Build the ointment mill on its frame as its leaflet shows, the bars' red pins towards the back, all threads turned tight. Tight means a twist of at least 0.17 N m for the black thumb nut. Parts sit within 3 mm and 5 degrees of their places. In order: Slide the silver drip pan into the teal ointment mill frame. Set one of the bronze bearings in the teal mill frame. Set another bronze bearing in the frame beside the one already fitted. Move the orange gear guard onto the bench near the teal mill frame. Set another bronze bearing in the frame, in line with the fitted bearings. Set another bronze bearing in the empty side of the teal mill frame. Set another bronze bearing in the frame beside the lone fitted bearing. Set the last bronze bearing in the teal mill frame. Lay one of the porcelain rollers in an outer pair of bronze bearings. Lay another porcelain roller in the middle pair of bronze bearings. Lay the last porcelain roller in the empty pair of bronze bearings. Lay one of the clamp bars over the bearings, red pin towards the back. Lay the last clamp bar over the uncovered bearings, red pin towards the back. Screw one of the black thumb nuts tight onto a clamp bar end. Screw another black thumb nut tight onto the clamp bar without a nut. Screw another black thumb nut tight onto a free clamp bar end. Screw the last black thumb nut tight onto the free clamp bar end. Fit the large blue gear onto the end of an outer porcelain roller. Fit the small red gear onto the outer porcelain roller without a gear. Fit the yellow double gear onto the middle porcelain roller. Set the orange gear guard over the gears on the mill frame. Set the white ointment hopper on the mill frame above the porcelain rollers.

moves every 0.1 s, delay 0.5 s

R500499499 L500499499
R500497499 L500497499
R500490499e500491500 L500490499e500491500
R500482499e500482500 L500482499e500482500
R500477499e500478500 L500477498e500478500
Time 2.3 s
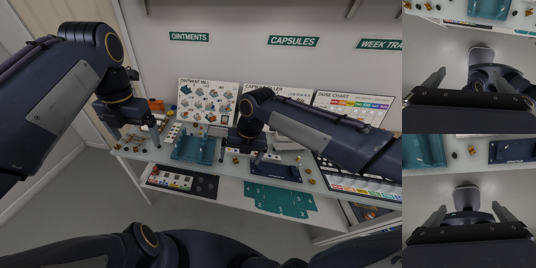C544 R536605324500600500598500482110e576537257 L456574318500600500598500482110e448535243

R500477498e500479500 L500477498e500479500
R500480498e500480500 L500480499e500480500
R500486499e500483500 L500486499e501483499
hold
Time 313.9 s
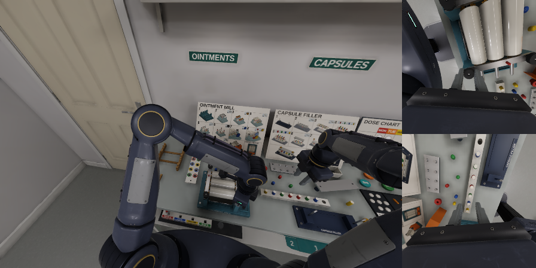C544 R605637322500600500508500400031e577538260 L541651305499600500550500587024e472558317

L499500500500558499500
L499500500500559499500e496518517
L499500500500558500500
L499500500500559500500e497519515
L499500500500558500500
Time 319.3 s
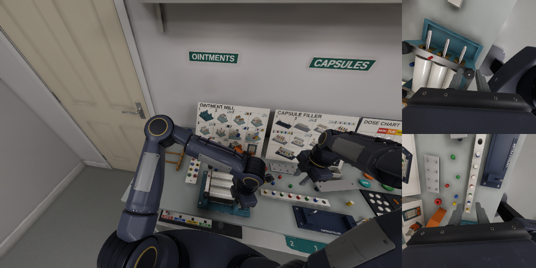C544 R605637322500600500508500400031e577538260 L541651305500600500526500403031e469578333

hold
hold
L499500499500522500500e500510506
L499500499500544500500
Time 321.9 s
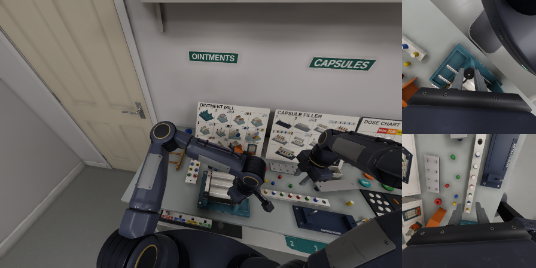C544 R605637322500600500508500400031e577538260 L541651305500600500410500457023e470590338

L499500499500518500500
L499499499500495500500
hold
hold
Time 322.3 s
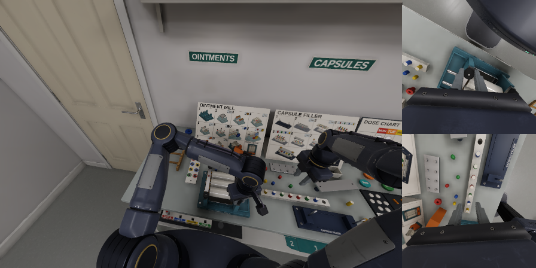C544 R605637322500600500508500400031e577538260 L541651305500600499402500481023e470592339

hold
hold
L499499499500500500510
L499499499500500500508
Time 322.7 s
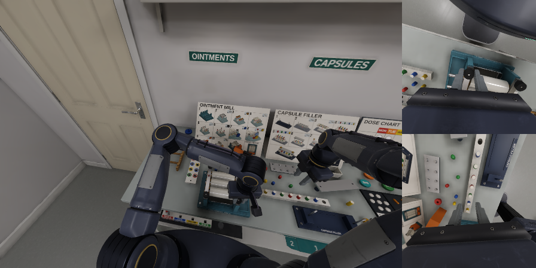C544 R605637322500600500508500400031e577538260 L541651305500600499400500495024e470593339

hold
hold
hold
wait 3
L498488500500499500500e498498500
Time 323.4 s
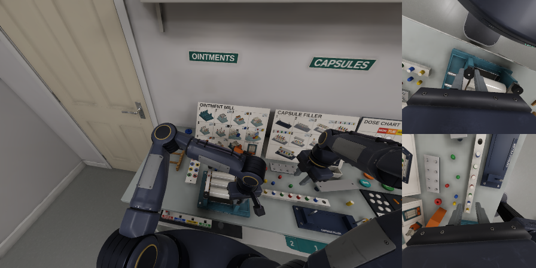C544 R605637322500600500508500400031e577538260 L541651305500600499401500490029e470592339

L495478505500496500500e492493499
L485481523498485499500e472495502
L474490541495474498500e453500504
L468495549494469498500e446503503
L468495550494468497500e449504499
L470495550495468496500e452503495
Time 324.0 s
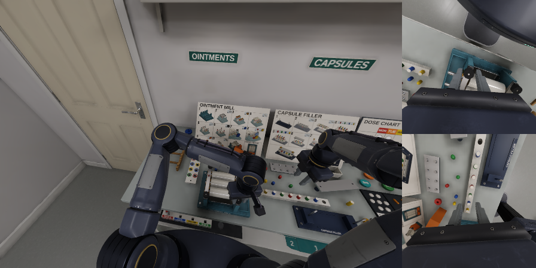C544 R605637322500600500508500400031e577538260 L540649305500600499401500489032e470592339

L470495550496469496500e457503493
L470495551497469496500e462504492
L469495552497468495500
L469495552497467495500
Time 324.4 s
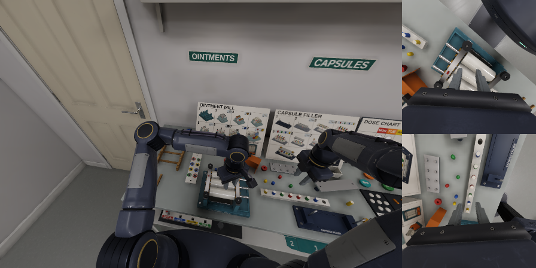C544 R605637322500600500508500400031e577538260 L531644321503600493410500457032e453591340

L470494552498468494500e475503491
L471494552499469494500e479504492
L471495552500468494500e483501492
L469495554501467494500e486501493
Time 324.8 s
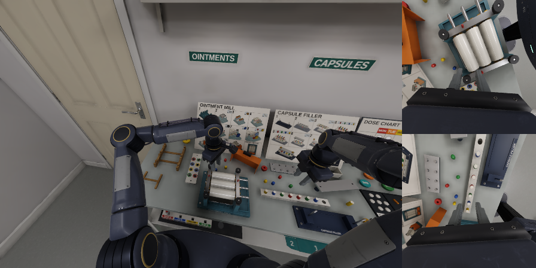C544 R605637322500600500508500400031e577538260 L518641343514599490440500420032e433593337

L470495553501469494500e491502496
L470494554502469494500e495501498
L470494556503468494500e499500500
L473494557504468495500e506499503
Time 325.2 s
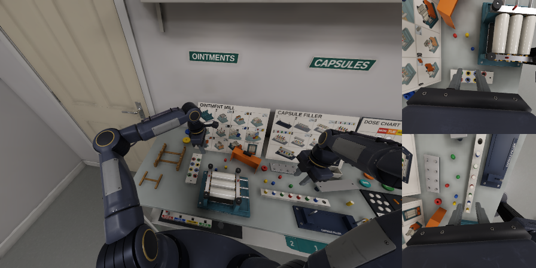C544 R605637322500600500508500400031e577538260 L505639367526596496486500401032e421594332

L479494557504468496500e515501508
L485494558504469496500e525502513
L489495561505470496500e535505518
L493498559506472497500
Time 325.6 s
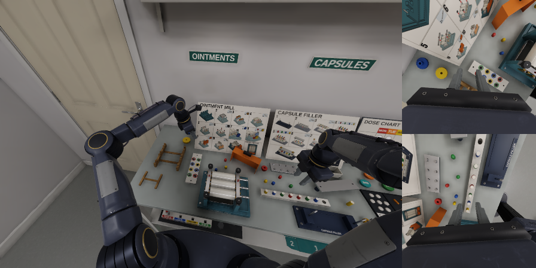C544 R605637322500600500508500400031e577538260 L491637391533594512534500406032e416594330

L495504552505475498500
L498518533504483499500
L501533516503492500500
L500543505
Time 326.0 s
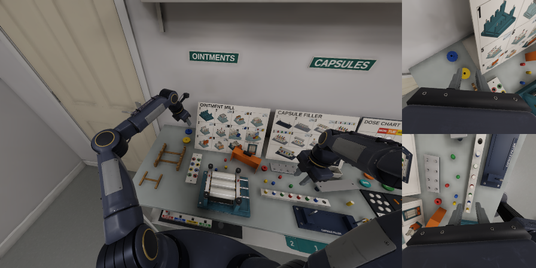C544 R605637322500600500508500400031e577538260 L481635417529590532574499433032e422594333

L501547500e494524503
L501546498500500500500e496526504
L501541498
L501530498
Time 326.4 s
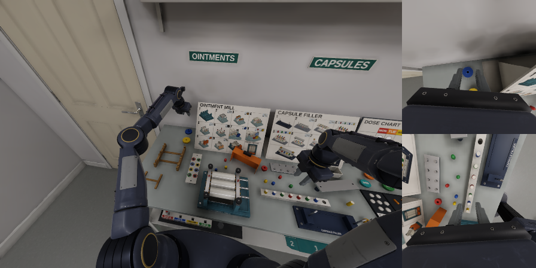C544 R605637321500600500508500400031e577538260 L478638439519587546593499464032e438598339

L500518499
L500507499
hold
hold
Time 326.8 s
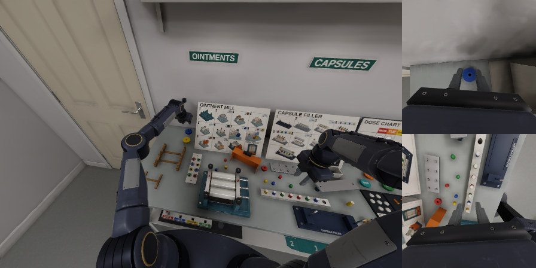C544 R605637321500600500508500400031e577538260 L478660440517587547594500466032e436610341

hold
hold
hold
L501498499
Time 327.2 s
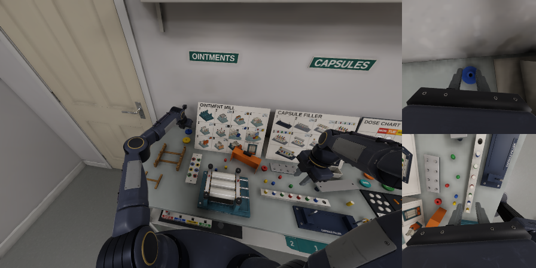C544 R605637321500600500508500400031e577538260 L478668440517587547594500466032e436612341

hold
hold
L500499498
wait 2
L501502498
L503505497
L502509497
L501511498
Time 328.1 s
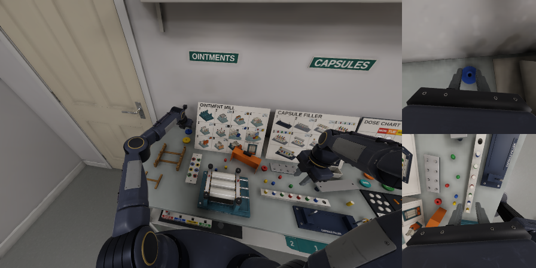C544 R605637321500600500508500400031e577538260 L478667440517587547594500466032e436612341

L500510499
L500507499
hold
hold
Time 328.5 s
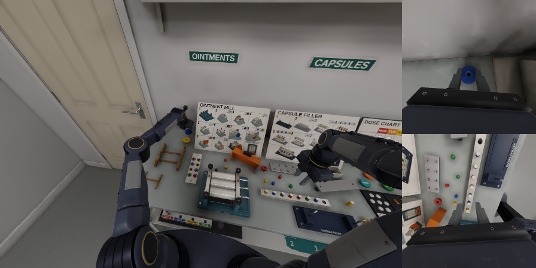C544 R605637321500600500508500400031e577538260 L479670440517587547594500466032e436613341

L499499499500500500469
hold
hold
hold
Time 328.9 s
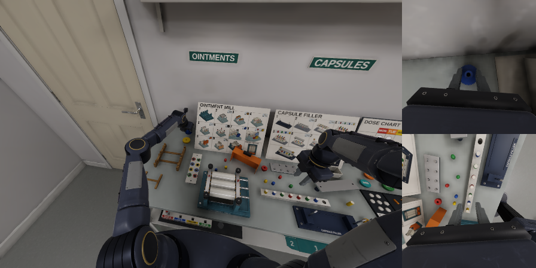C544 R605637321500600500508500400031e577538260 L479673440517587547594500466032e436615341

hold
hold
hold
hold
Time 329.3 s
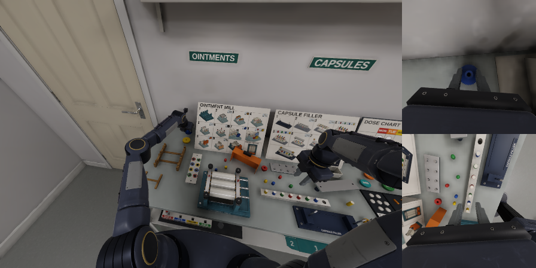C544 R605637321500600500508500400031e577538260 L479673440517587547594500466026e436615341

R513500496500505500500 L500491498
R527500494500510500500 L500480498
R536499493500514500500 L501464499e502486499
R540500492500515500500 L501451499e504479498
R532500493500512500500 L500443498e507475499
R519500495500507500500 L499443496e508475499
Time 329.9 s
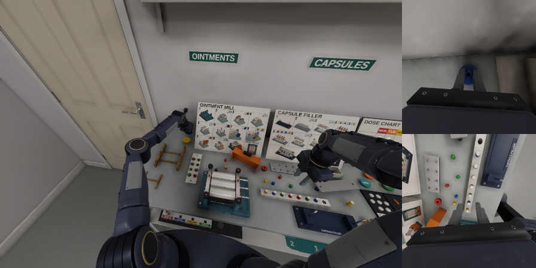C544 R606637321500600500507500400031e577538260 L479673440517587547594500466018e436615341

R509499497 L498448489499501501500
L498460479498502502500
R499499499500501500500 L498476464497503503500
L498491451494505505500e471481485
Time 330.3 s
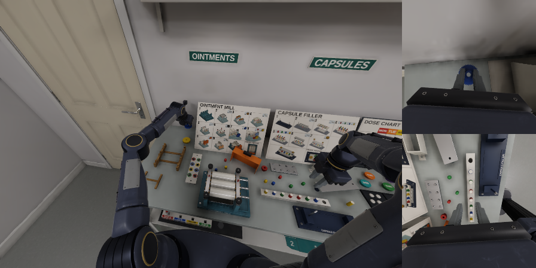C544 R623637318499600500485500401031e580540265 L479653439517587547594500466018e436605340

L503500443490509509500e481485488
L510504442486513514500e499487495
L518506441483517520500e519487502
L524506441481520525500e535489508
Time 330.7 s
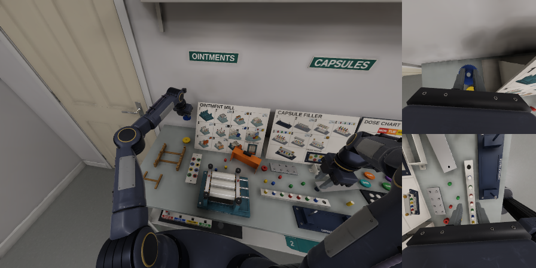C544 R625637318499600500483500402031e580541265 L479636433516588545593501464018e435596338

L526505445482521528500e545493510
L526504446484522530500e552489507
L526503447487522531500e558480499
L527501447489523533500e566474491
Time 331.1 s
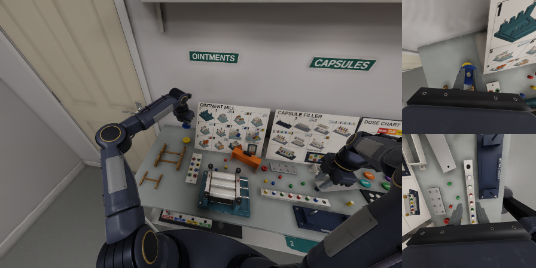C544 R625637318499600500482500402031e581541266 L483637406503597525583512445018e429586333

L526500450493522533500e570476484
L526500452495522533500e573480477
L525499455498521532500e571486473
L524498459501519529500e566491469
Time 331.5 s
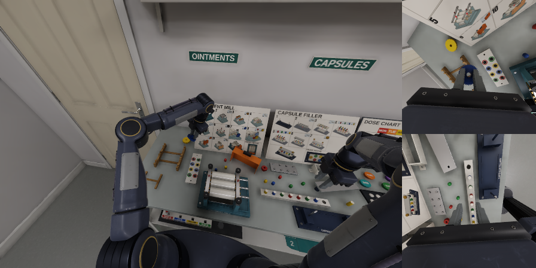C544 R625637318499600500482500402031e581541266 L493639385469595508556524421018e443583335

L518498470502514521500e550496473
L511499482501508513500e532499480
R498499500 L504499491500504506500e517500489
hold
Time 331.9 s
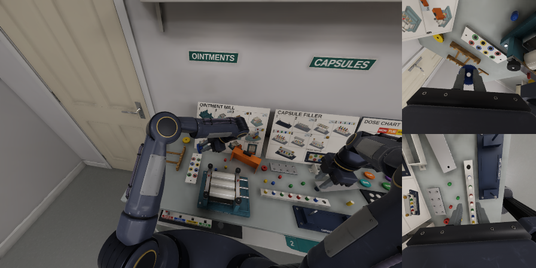C544 R625637318499600500482500402031e580541266 L505639361427565519505534406018e480570325

hold
hold
hold
hold
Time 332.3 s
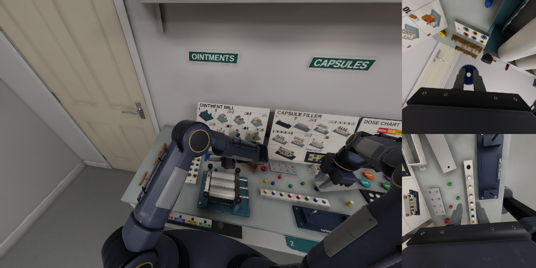C544 R625637318499600500482500402031e580541266 L511639353418547532484534407018e495569317

hold
R497499499 L498500499
L498501499
hold
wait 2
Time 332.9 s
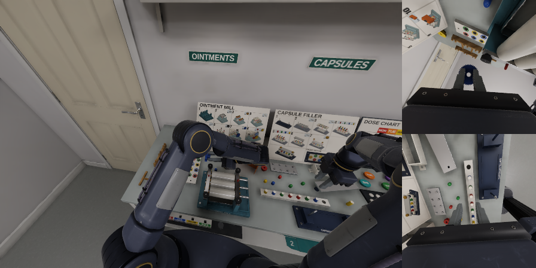C544 R625637318499600500482500402031e580541266 L511638353418547532484534407018e496569316

B499497500
B497488500
B495475500
B492462501
B489452501
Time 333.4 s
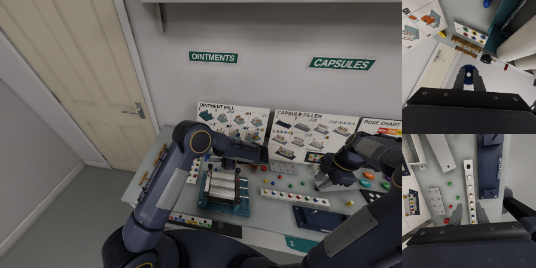C544 R625637318499600500482500402031e580541266 L511639353418547532484534407018e496569316

L501499499501500501500 B487445500
B487443500
L498499500500500500500 B487440501
B488443501
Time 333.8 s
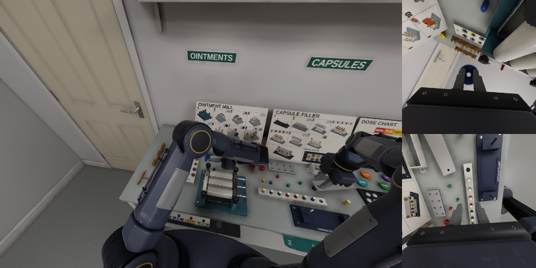C544 R625637318500600500482500402031e582541265 L512639352418548532484534407018e497569316

B489449500
B490457500
B492467500
R497498499 B495480500
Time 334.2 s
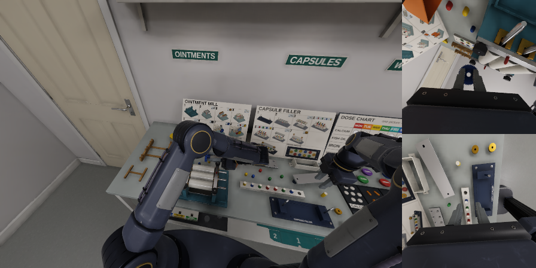C544 R625637318499600500482500402031e580541266 L511639353418547532483535408018e496569316

B499492500
hold
hold
hold
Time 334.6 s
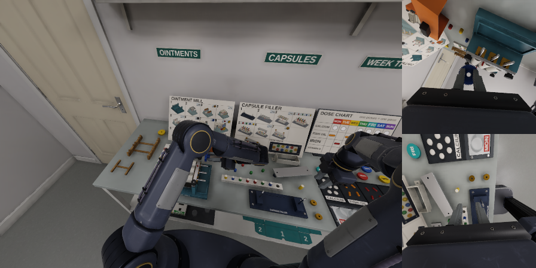C544 R624637318499600500482500402031e579541266 L511639353418547532483534408018e495569316

L502499497
hold
hold
hold
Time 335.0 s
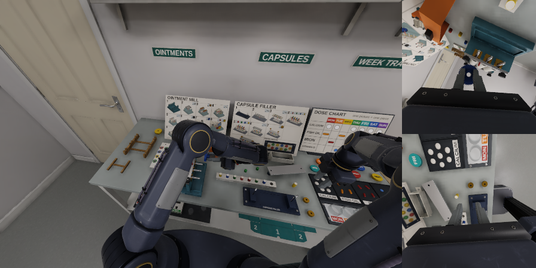C544 R624637318499600500482500402031e580541266 L510639353418547532483534408018e495569316

L499504499
L499510499e507503497
L498520499e514504493
L499527499e518508493
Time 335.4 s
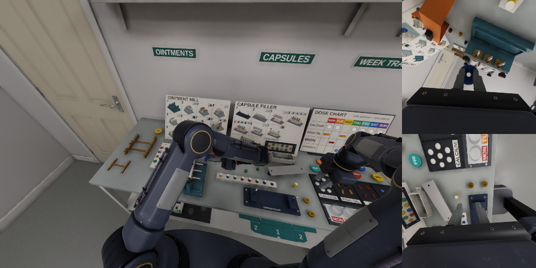C544 R625637318499600500482500402031e580541266 L511639353418547532483534408018e496569316

L499531499e515513498
L498530499
L498522499
L498513499
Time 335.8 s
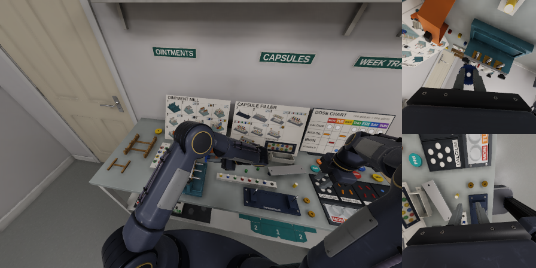C544 R625637318499600500482500402031e580541266 L511641353418547532483534408018e497570316

L499505499
L499501499
hold
R499499499
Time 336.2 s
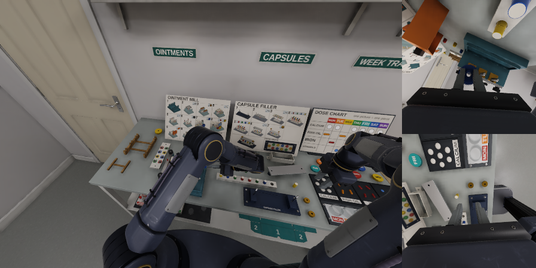C544 R624637318499600500482500402031e580541266 L511654353417546532483534408018e504575314

hold
hold
hold
L498499499
L496499500
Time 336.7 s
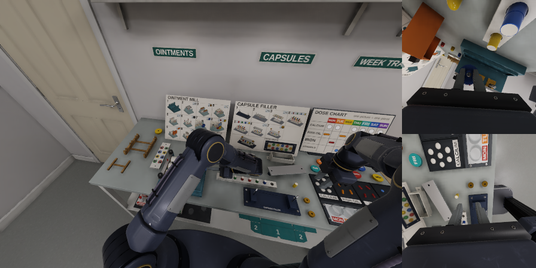C544 R625637318499600500482500402031e580541266 L511658352418547532483534408018e505577315

L495499500500501499500
L494499500
L494499500
L494499500
L493499500
L493499500
L494499500
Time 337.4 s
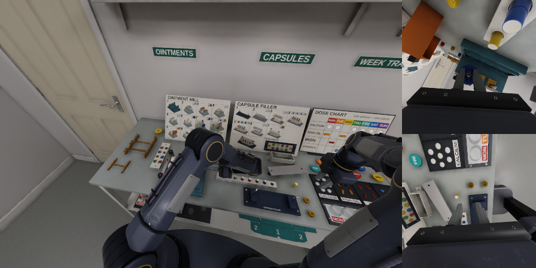C544 R625637318499600500482500402031e580541266 L510658353418547533483534408018e504576315

L494499500
L493499500
L493500500
L494500500
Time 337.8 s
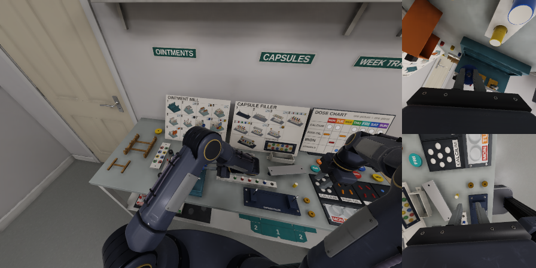C544 R625637318499600500482500402031e580541266 L507657353418547533483534408018e502574316

L494499500
L493499500
L493499501
L494499500
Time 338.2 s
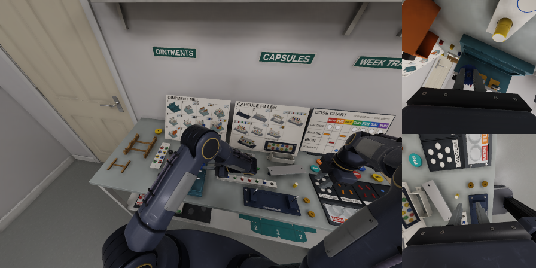C544 R625637318499600500482500402031e580541266 L505657353418548533483534408018e500573316

L494499500
L494499500
L494500500
L494500500
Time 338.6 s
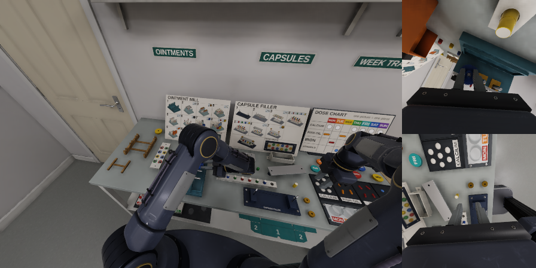C544 R625637318499600500482500402031e580541266 L502657354418547533483534408018e499573316

L495499500
L496499500
hold
hold
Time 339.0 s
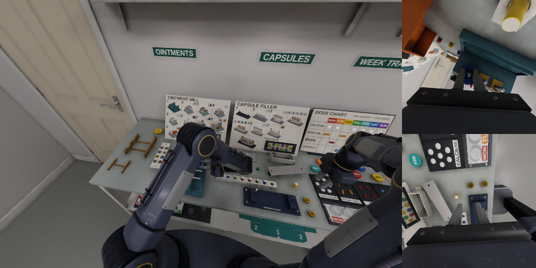C544 R625637318499600500482500402031e580541266 L501657354418548533483534408018e498572317

hold
L497499499500500500510
L498499499
hold
